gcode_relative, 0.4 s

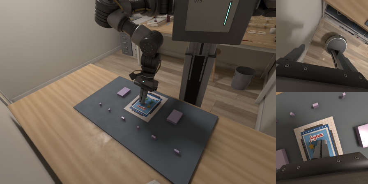R 512 -224 38, 34 -12 -93, -33 -94 0, 3. L 307 429 276, 0 0 -100, 0 -100 0, 110. Camera 976 -5 516, -69 -35 -64, -40 91 -8

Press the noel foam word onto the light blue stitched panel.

T1 G91 G1 X0.3 Y0.0 Z-7.3 A0.0 B0.0 C0.0 S6.3
